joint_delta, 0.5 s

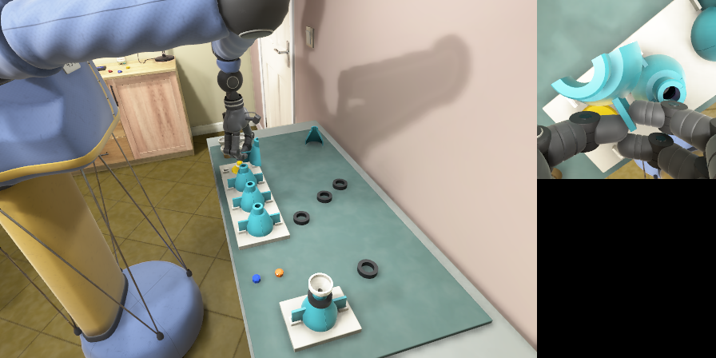R joints 99 21 -112 123 -72 -5 -44, 574 -21 123, 3 -3 -100, -59 -81 0, 0, tips 0 -10 159, 15 11 161, -15 3 157. Torso joints 759. Base. Camera 551 -953 668, 9 81 -58, 99 -16 -6

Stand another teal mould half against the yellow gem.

R491399463546531456551500t500510494i500488494m500498499 T503 B500500500
